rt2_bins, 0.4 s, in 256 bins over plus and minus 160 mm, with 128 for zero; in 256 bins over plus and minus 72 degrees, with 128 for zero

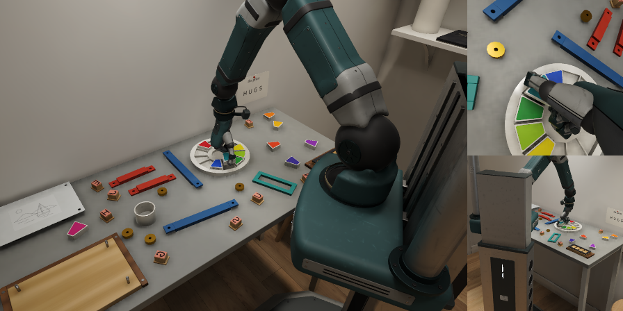R 422 -242 33, -41 -44 -80, 55 58 -60, 0, tips 79 77 81, 23 42 61, 5 40 64. Base. Camera 105 580 672, 29 -75 -60, -92 -38 3

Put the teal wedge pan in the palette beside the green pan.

0 128 128 121 129 129 128 255 128 128 128 128 128 128 128 128 128 128 128 128
